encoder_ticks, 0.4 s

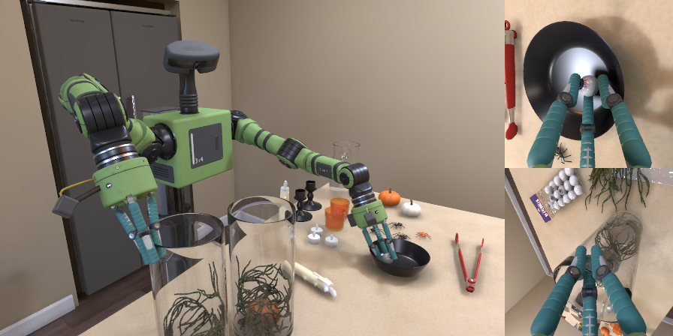R joints -29 134 3 59 -32 60 41, 558 -548 248, 45 -2 -89, -80 -45 -40, 8. L joints 74 -4 -51 29 -138 61 -12, 742 35 25, 52 -16 -84, -57 -79 -20, 27. Torso joints 746. Camera 971 -825 531, -59 75 -30, 79 61 -2
1714,3572,2080,2720,1686,2726,2511,8,2893,2008,1468,2377,482,2746,1906,27,746

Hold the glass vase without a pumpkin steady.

1865,3577,1992,2904,1642,2671,2583,0,2840,2117,1488,2755,463,2913,2030,0,747
